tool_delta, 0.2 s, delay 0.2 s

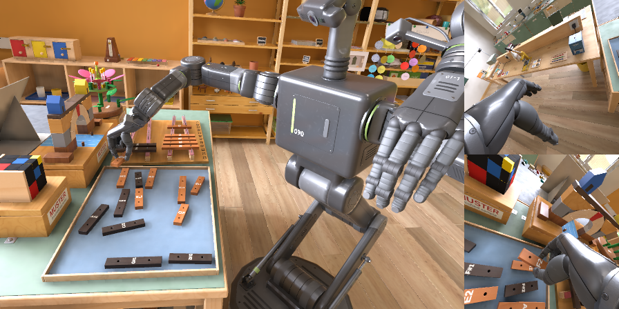R -343 476 909, 0 100 0, -98 0 19, 10, tips 15 29 125, 15 64 126, 7 44 67, -10 41 60, -22 40 55. L 226 183 335, 0 100 0, 76 0 65, 96, tips 15 12 123, 21 -106 124, 4 -106 125, -13 -107 122, -28 -104 102. Base. Camera 586, 3 44 90, 100 -7 0

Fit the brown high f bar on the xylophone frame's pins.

R400512499500499538490t500506499i501494499r500500500l500500500 L500501500500500500500 B500500500
